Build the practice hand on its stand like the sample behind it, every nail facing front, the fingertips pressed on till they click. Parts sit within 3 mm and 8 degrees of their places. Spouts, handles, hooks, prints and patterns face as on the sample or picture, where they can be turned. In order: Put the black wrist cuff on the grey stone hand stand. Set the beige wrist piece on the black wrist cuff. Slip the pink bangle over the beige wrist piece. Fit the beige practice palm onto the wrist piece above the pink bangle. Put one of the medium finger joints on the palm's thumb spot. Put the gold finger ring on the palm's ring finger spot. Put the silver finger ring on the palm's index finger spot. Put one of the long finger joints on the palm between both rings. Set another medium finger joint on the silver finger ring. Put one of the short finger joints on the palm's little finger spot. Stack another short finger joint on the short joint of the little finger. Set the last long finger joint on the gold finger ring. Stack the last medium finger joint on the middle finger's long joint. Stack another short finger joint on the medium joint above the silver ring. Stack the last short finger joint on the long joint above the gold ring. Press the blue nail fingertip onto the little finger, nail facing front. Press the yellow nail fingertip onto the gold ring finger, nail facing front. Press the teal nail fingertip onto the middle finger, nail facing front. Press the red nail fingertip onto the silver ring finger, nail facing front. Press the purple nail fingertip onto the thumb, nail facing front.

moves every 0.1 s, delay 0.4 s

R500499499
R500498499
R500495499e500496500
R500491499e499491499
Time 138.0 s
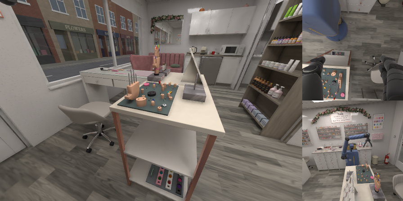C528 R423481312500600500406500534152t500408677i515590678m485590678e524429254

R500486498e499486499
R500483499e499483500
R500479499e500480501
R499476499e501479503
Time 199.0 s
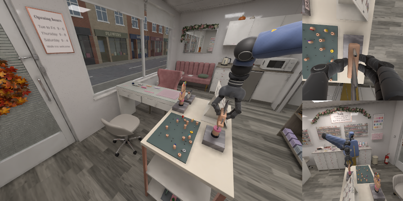C528 R606588374501600500583499444023t500478676i515523678m485523678e647473275

R498504500e507510504
R498502500e507511504
Re505507502
hold
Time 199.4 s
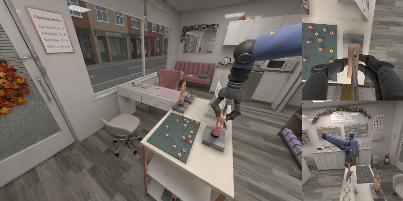C528 R606590374501600500583499444023t500478676i515523678m485523678e647473275

hold
R499505500
R499511500500500501500
R499513500
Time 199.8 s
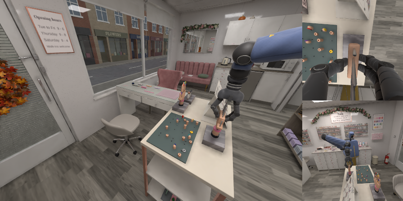C528 R606592374501600500583499444023t500478676i515523678m485523678e649476276

R499509500t500510497i500491497m500491497
R498504499t500504499i500497499m500497499
R498501499t500499500i500501500m500501500
Rt500498500i500502500m500502500
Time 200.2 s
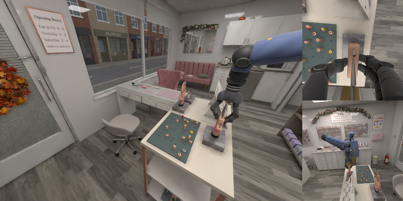C528 R606596374500600499583500444023t500478676i515523678m485523678e650478277

Rt500497500i500503500m500503500
Rt500496500i500504500m500504500
Rt500492500i500507500m500507500
Ri500505500m500505500
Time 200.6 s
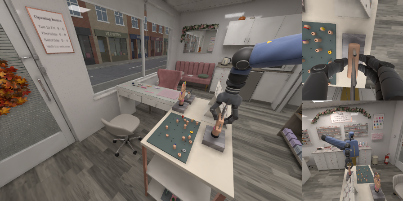C528 R606597374500600500583500444025t500477677i515525678m485525678e650479278

Rt500495500
R498497499
R498487499
R499474499e494488494
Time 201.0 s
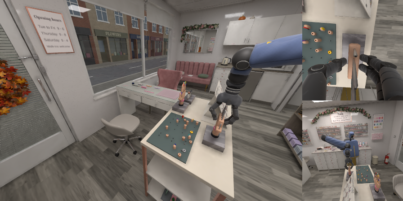C528 R606598374500600500583500444037t500470677i515530678m485530678e651479278

R499458499e490480490
R498448499e487477488
R498443500
R498445500
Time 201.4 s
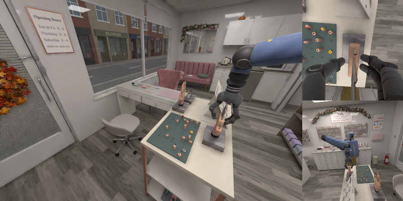C528 R606595374500600500583500444042t500467677i515532678m485532678e650479277

R495453502
R489463503
R477484507500502499500
R466503510500504499500t500505500i500495500m500496500e485499520
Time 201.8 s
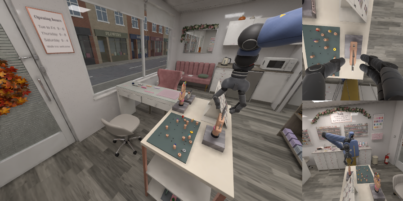C528 R606574374500600500583501444042t500467677i515532678m485532678e646469272

R459521513499506499500t500511500i500489500m500489500e487507528
R458529513500507500500t500504499i500497499m500497499e491514531
R458534513500507500500t500503500i500497500m500498500e494519533
R459533512501507501500t500501500i500499500m500499500e492519533
